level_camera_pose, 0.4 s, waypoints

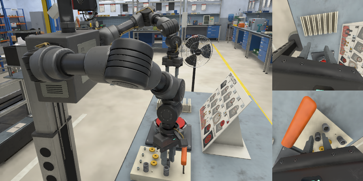R 107 515 603, 0 100 0, -81 0 -58, 29. L 203 353 1128, 0 100 0, 83 0 -56, 46. Base. Camera 575, -1 36 93, 100 2 0
R527629401500600500419500442029 L551588532500600500583500444046 B500500500

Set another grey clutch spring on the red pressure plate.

R527629401500600500419500442000
